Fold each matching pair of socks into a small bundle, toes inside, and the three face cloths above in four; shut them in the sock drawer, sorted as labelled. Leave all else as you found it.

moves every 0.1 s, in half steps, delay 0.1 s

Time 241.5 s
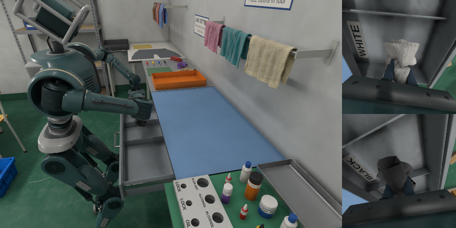C531 R454674516498595531400500494020e472602429 L442675566499598518400500494023e386586592

R498566500 L498566502e524522493
R498554500 L500554500
R498538500 L502538500
R500518500 L500520500
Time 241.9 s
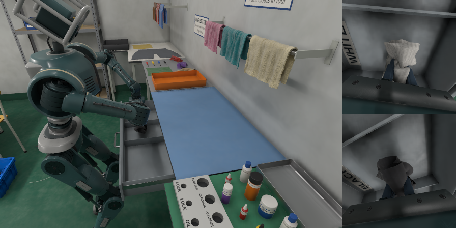C531 R453687516498595531400500494020e468609431 L442689566499598518400500494023e391591591

R500506500
hold
L500498500
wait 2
R500502500 L500502500
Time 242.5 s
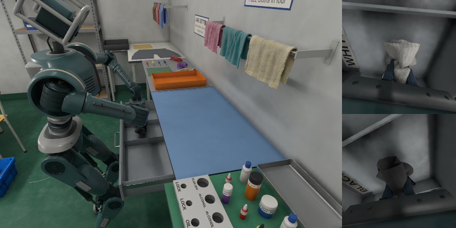C531 R453690516498595531400500494020e467610431 L441691566499598518400500494023e392592590

R500506500 L500506500
R500510500 L500510500
R500512500 L500512500500498500500
R500512500 L498512500
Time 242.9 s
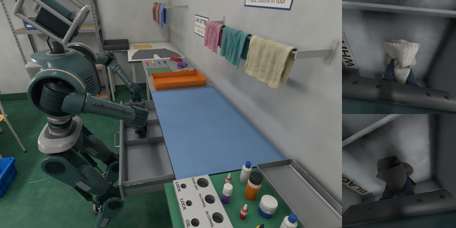C531 R453691516498595531400500494020e467611431 L442693566499598518400500494023e392593590

R500512500 L498512500
R500512500 L500512500
R500512500 L500512500
R500510500 L500510500
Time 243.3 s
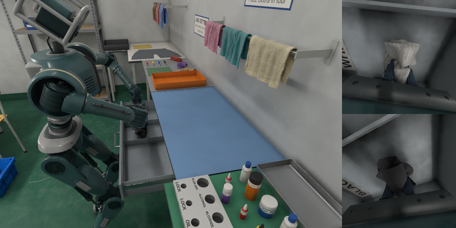C531 R453694516498595531400500494020e466612432 L441695566499598518400500494023e393594589

R500508500 L500508500
hold
hold
hold
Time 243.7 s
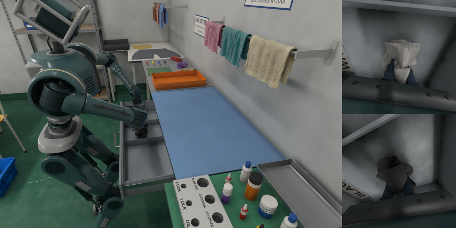C531 R453695516498595531400500494020e465613432 L441697566499598518400500494023e394595589

R500498500498500500540 L500500500498500500540
R500498500498500500540 L500500500498500500540
R500500500500500500540 L500500500500500500540
R500500500500500500540 L500500500500500500540
R500500500500500500540 L500500500500500500540
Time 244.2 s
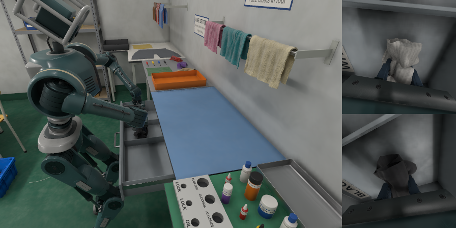C531 R453695516498595530400500494040e465613432 L441697566499599517400501494045e393595589

R500500500500500500540 L500500500500500500540
R500500500500500500540 L500500500500500500537
R500500500500500500533
R500500500
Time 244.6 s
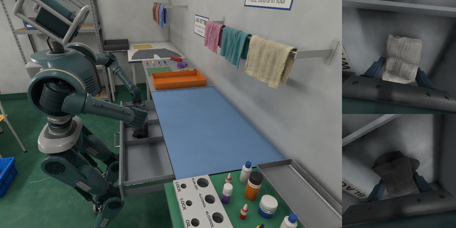C531 R453695516498595530400500494076e465613432 L441697566499599517400501494081e393595589

hold
hold
hold
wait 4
R501486496 L500484498
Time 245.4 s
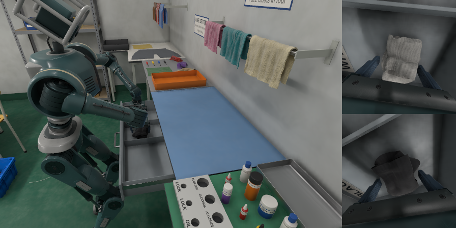C531 R453695516498595530400500494100e465613432 L441697566499599517400501494100e393595589

R502470492 L501468494
R501450486 L502448492502500502500
R502438482 L502436490
R503430484498498502500 L502428490
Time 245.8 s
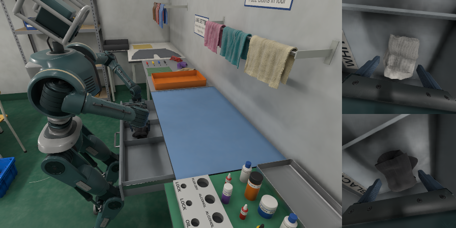C531 R453689515498595530400500494100e468610430 L442691565499599517400500494100e392592590

R503428484494496501500 L503428488498498500500
R503430484492496500500 L502428490496496499500
R505430485492496500500 L502428492496496499500
R505428485492496500500 L502428492498496502500
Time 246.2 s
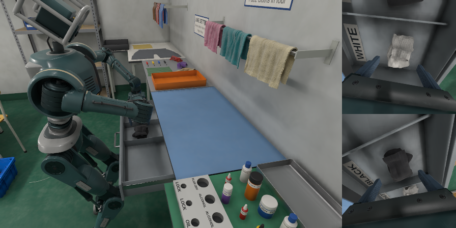C531 R454674511498596528400500492100e473602427 L442675563499599516400500492100e388587592

R503430484492496500500e516450500 L502432492498496502500
R503442488492496500500 L501444494498496500500
R504460493 L501460496498496500500
R501478496496498499500 L501478496
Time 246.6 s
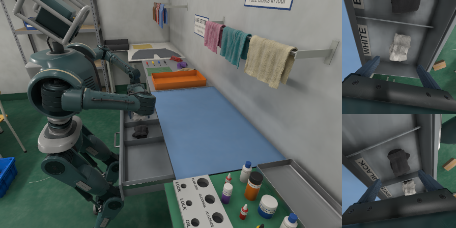C531 R455659508497598521401499489100e477591426 L442660561499599514401500489100e384582593

hold
hold
hold
hold
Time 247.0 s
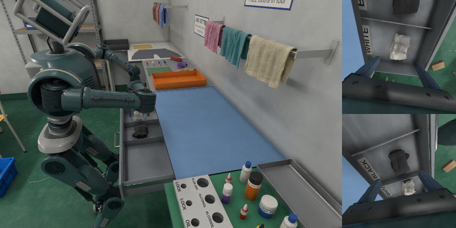C531 R455658508497598520401500489100e477590426 L443659561498599514401500488100e384582593

L485502501498500500465
L467502499496498499500
L447502499492494498500
L437506496490492498500
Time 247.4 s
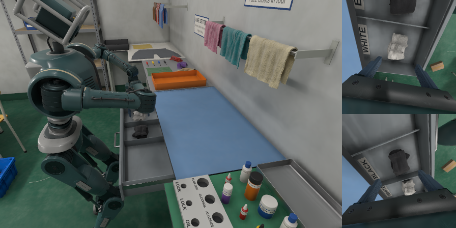C531 R455658508497598520401500489100e477590426 L438659561499599512401500487086e380581593

L431510497488492499500
L431512497488492499500
L433516496488492497500
L438520494490494498500
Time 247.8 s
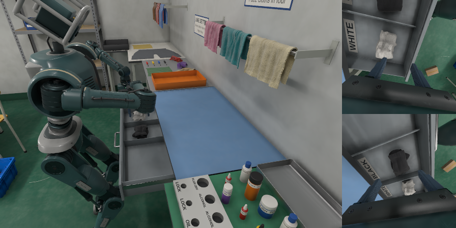C531 R455658508497598520401500489100e477591426 L424661560499600504402500481065e366576592

L442532495494496499500
L449546497
L467556499
L486556499
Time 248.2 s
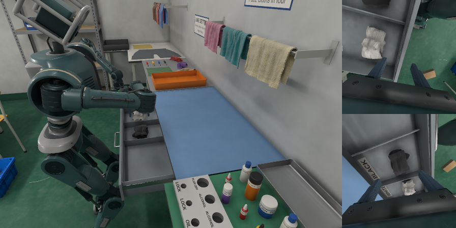C531 R455658508497598520401500489100e477591426 L413669559500600500402500479065e358572590

L498550500
L502538500
L500522500
L500508500
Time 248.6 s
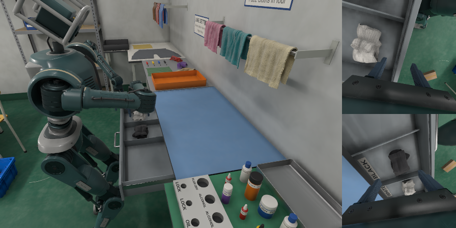C531 R455658508497598520401500489100e477591426 L412678559500600500402500479065e363575592

hold
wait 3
R500500502502500502500
R495498505505502505500
R492496508508504510500e502502492
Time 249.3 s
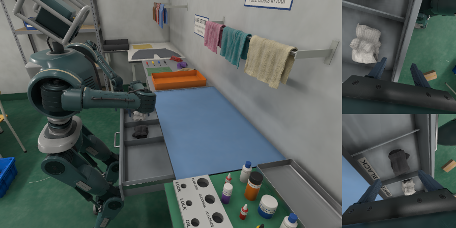C531 R455658508497598521401499489100e477591426 L412678559500600500402500479065e363576592

R484494515513504515500e504496491
R481490520518506520500e505496487
R478482526521510525500e504502480
R481472533526514530500e505502477
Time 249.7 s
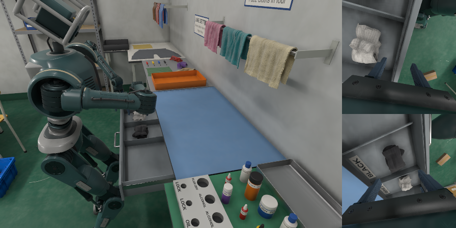C531 R452656511488595529401490491100e477591424 L412678559500600500402500479065e363576592

R482466537532516534500e506502473
R487456540535520536500e505506466
R496442544538524539500e505504466
R510430547542530540500e506500464
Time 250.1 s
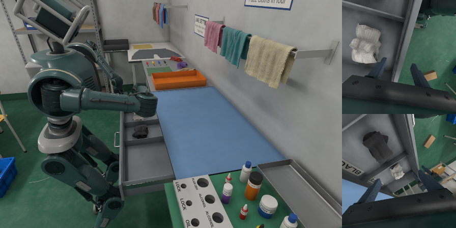C531 R448649518472581551405468498100e478591418 L412678559500600500402500479065e363576592

R527420545544534540500e504504462
R544410540546540541500e503506458
R566404533548546541500e503502458
R589402522551550540500e502502455
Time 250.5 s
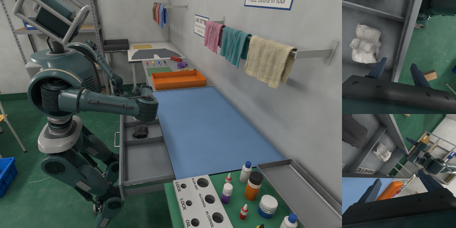C531 R453633527468551580419441505100e479592411 L412678559500600500402500479065e363576592

R611404508549554537500
R629410490548560535500
R642416470546564535500
R650426449542566532500
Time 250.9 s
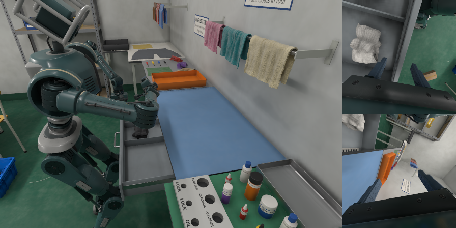C531 R475613529494514599441419508100e479592402 L412678559500600500402500479065e364576592

R655440430539568529500
R653454411536568524500e495502460
R644470397532568523500e494500462
R632482386528566523500e494500464
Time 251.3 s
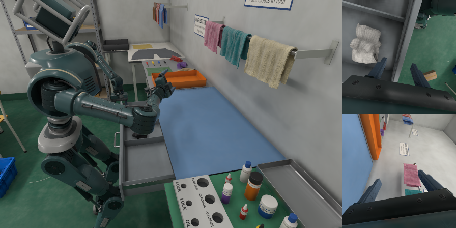C531 R506600515540489591464407505100e479592392 L412678559500600500402500479065e364576592

R615494380522564519500e493502468
R599502378519560516500e493500468
R581508383515556516500e493498474
R565510389513550515500e495498478
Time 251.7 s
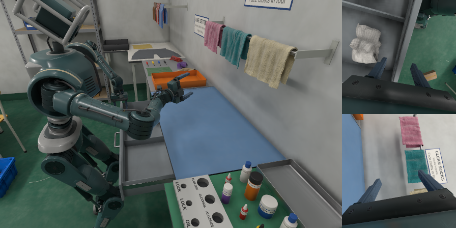C531 R531598491578485561479402501100e477592385 L412678559500600500402500479065e363576592

R548512402510544512500e494500480
R535512416506536510500e495500485
R525512432505528507500e496500489
R517508449503522505500e498498491
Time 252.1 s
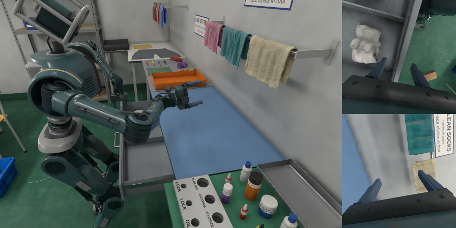C531 R542600470594489532489401499100e476591380 L412678559500600500402500479065e363576592

R511506468503514503500
R505502487
R501502496500502500500
hold
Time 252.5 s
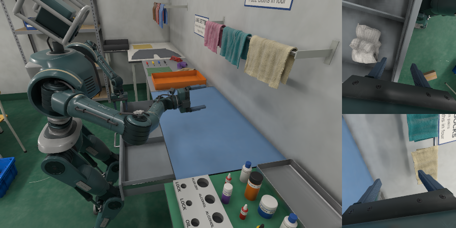C531 R544601462597491522491400498100e475591379 L412678559500600500402500479065e363576592

hold
hold
L508500502
L518500504
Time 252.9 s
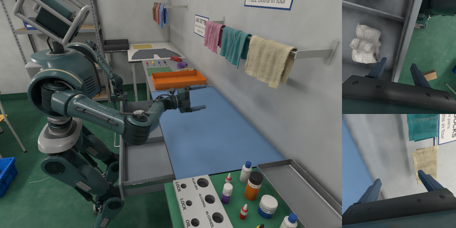C531 R544601462597491522491400498100e475591379 L412678559500600500402500479065e363576592

L529500506
L537500508
L543500509
L547500510
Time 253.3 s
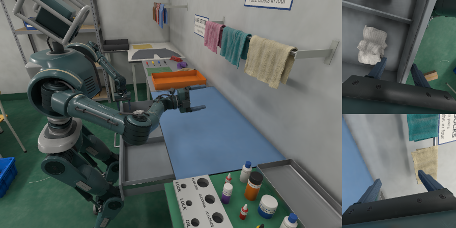C531 R544601462597491522491400498100e475591379 L418678561500600500402500479066e367578592

L559498513500500498500
L570498516e540512505
R504502501 L572498516
L570496516
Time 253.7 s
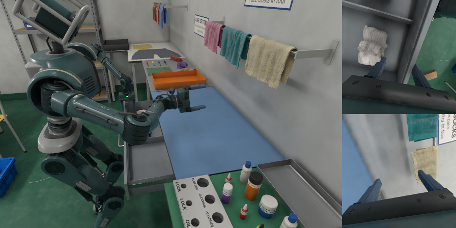C531 R544601462597491522491400498100e475591379 L425679562497600499402497479068e372581593

L568496515
L568496515
L568496515
L562496514
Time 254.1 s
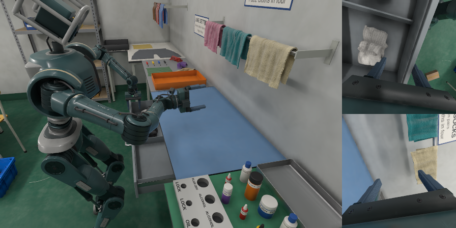C531 R544601462597491522491400498100e475591379 L435679564497600500402497479067e380583593

L553496512501498494500
L545496510
L535496508
hold
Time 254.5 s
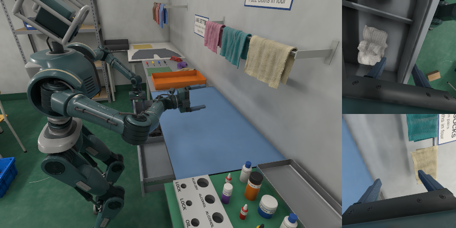C531 R544601462597491522491400498100e476591379 L442679566497600500402497479067e385585592

hold
hold
R504504501500500502496 L504488501502498492493
L490480498502498490500
R502502500500500500496 L483468494502498490500
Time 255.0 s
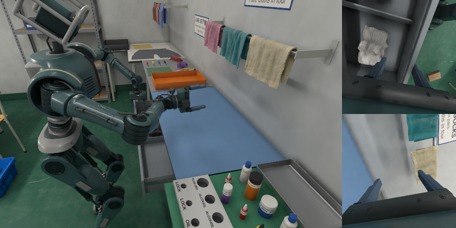C531 R544601462597491522492400498096e475591379 L442678566498600500402498479066e384585592

L481460494502498492500
R500502500500500500496 L490448492502500490500
L504434491503500486500
R500500500500500500496 L516422485503500484500
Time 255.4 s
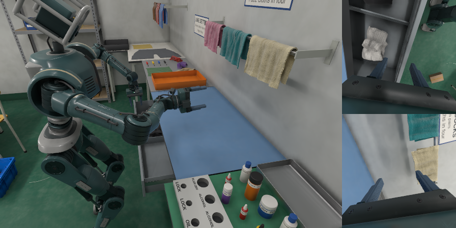C531 R545602462597491521492400498088e476591379 L439670565505600501403505478060e376580593

L525416481504500482500
R500500500500500500496 L536418477505500477500
L545424473506500471500
R500500500500500500496 L556432467507500467500
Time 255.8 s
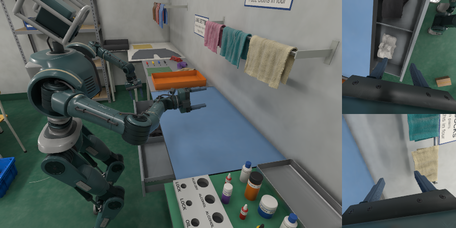C531 R545602462597491521491400498080e476591379 L444653561519598505404520479060e371577593

L567436464508500465500
R500500500500500500496 L578438460508500465500
L585440457508500465500e563504504
R500500500500500500496 L590444454508500463500
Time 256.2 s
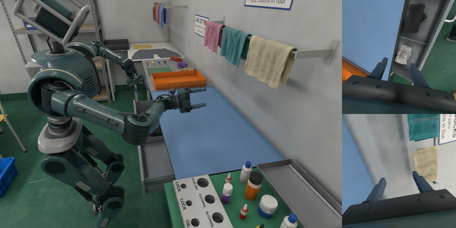C531 R545602462597491521491400498072e476591379 L458639554542590510412543480060e376577593

L590446454508500463500
R500500500500500500496 L588450452506500464500
R500500500 L588452454508500465500
R500500500500500500496 L584452455508500465500
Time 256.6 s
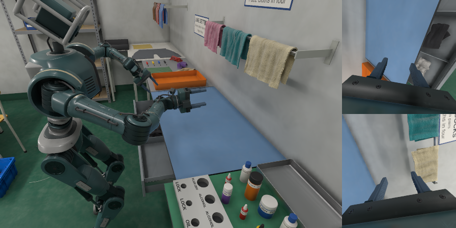C531 R545602462597491521491400498064e476592379 L476628544564576514426565483060e392579592

L577454456508500463500
L575456457508500463500
L573456457508500463500
L573456457508500463500
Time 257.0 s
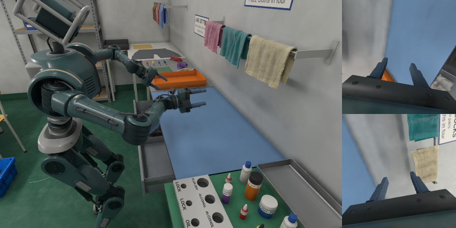C531 R545602462597491521491400498060e476592379 L493618534581556518446583488060e408583587

L571458456508500463500
L571462456508500463500
L569462456508500463500e559516458
L567466457508500465500
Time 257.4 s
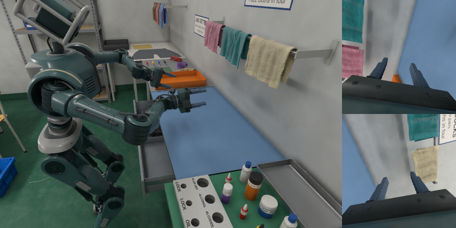C531 R545602462597491521492400498060e476592379 L508610525593531521470595493060e421587580

L562468460509500467500
L555474465508500471500
L548476468506500473500
L541480472505500477500
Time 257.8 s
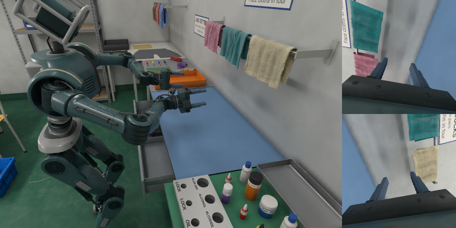C531 R545602462597491521492400498060e476591379 L522603517597507522493600498060e432591570

L536484475504502480500
L531488480503500484500
L524492485503500486500
L512496490
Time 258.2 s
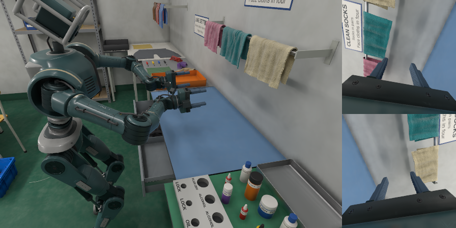C531 R545602462597491521492400498060e476591379 L530599512597492522508600502060e438593563

hold
L500498500
hold
hold
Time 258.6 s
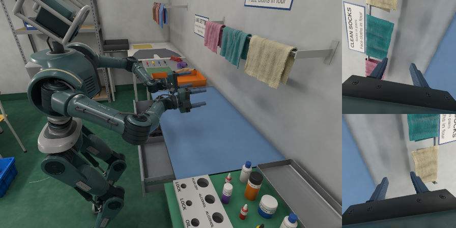C531 R545602462597491521491400498060e476591379 L531599510597489522511599502060e439594562

hold
B500499500
B502495500
B504489500
B507482500
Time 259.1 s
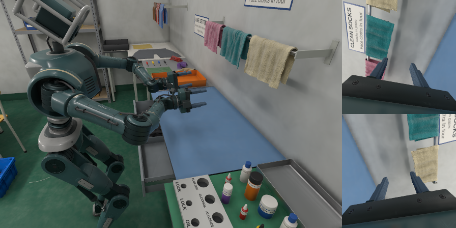C531 R545601461597491521491400498060e476591378 L532599510597489522511599502060e439594561

B509477499
B511473499
B512469499
B513466499
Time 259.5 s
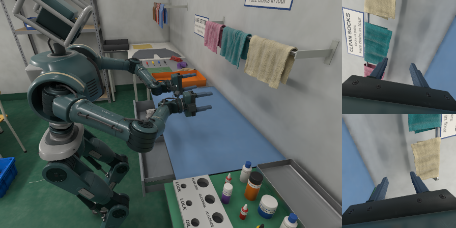C531 R552602451597491521491400498060e483591367 L539599499597489522511599502060e446594550

B514463499
B514463499
B514463499
B514464499
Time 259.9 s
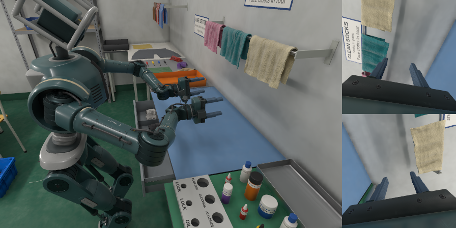C531 R560602438597491521492400498060e490591357 L547599486597489521511599502060e453594540

B513465500
B512468500
B510473499
B509478499
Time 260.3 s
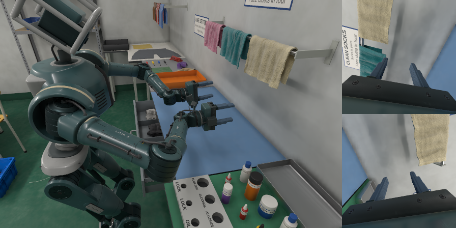C531 R568602425597491521492400498060e498591344 L555599473597489521511599502060e462594526

B507483500
B505488500
B502494500
hold
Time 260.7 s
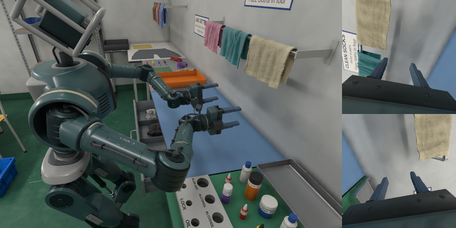C531 R573602419597491521492400498060e502591337 L559599467597489521511599502060e467594519

hold
hold
hold
hold
E500491
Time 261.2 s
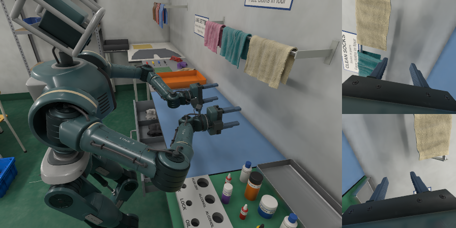C531 R572602419597491521491400498060e503591336 L559599467597489521511599502060e467594519

E500473
E500459
E500459
hold
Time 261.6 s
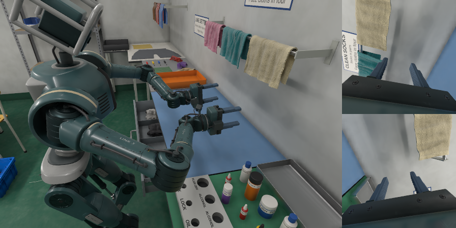C531 R572602419597491521491400498060e503591336 L559599467597489521511599502060e467594519

hold
hold
hold
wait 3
R511492504501500494500 L512494503501500494500
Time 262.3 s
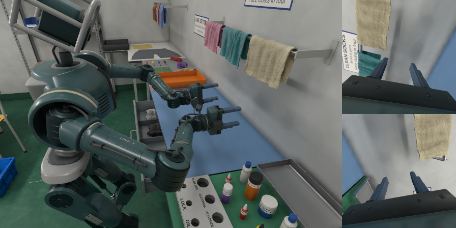C531 R572602419597491521491400498060e503591336 L559599467597489521511599502060e467594519

R525480507503500488500 L525486505503500488500
R538470512504500480500 L543476509504500482500
R548462514505500475500 L553470511505500477500
R554458518506498473500 L558466514506500473500
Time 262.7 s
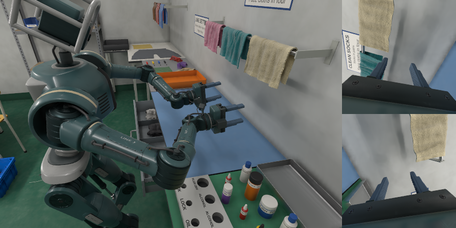C531 R577598420596483520484401497060e503592339 L564596468596481521518598504060e468594517

R555456518506498473500 L558468514506500473500e524494466
R555456518506500471500 L558466514506500473500
R553456519506500471500e512492560 L559466513506500473500
R553458519506500473500 L559468513505500475500
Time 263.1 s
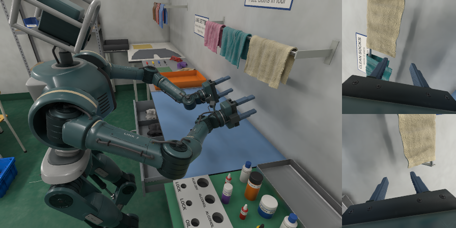C531 R588589424591463520464407492060e505593348 L576589471590462520537592508060e473593510

R552456517506500473500 L557468512505500475500
R542466513505500478500 L545474510505500478500
R531476509503498484500 L533482507503500484500
R515488505502500492500 L518490504
